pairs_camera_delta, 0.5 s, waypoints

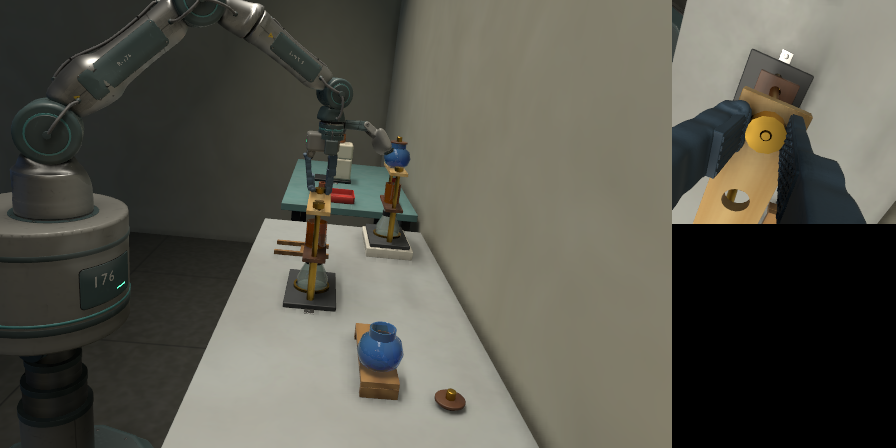R -28 -91 1333, -10 95 29, 99 6 15, 26. Base. Camera 557, 10 -95 -29

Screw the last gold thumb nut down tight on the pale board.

position x=+0 y=+1 z=-1 rotation rx=-1.1 ry=+7.8 rz=+2.4 grip=-12 | base forward=+0 left=+0 turn_left=+0.0
